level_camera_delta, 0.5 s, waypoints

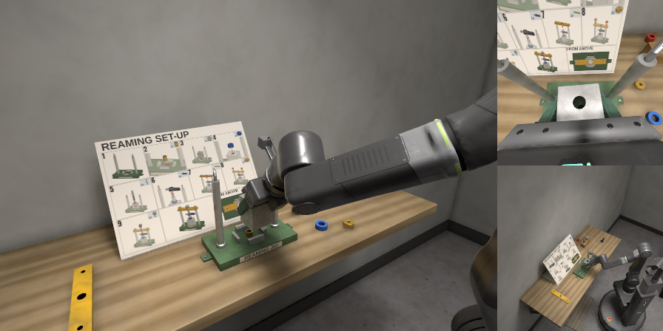R 2 317 577, -37 73 58, 84 0 55, 64. Base. Camera 435, -1 35 94, 100 4 0

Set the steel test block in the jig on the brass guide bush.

R479522525500507500490 B500500500
